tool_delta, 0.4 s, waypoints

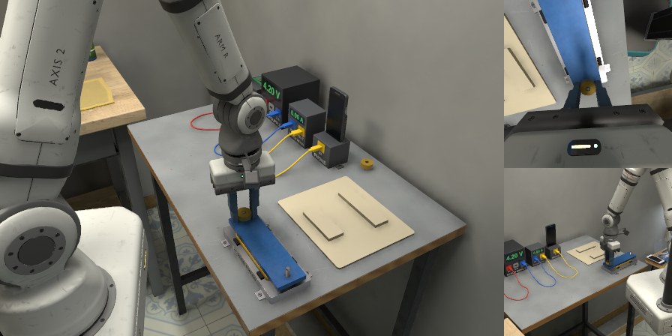R -25 545 614, 0 100 0, -96 0 -28, 27. Camera 598, -1 58 81, 100 2 0

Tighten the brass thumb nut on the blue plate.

R500500500500500604494
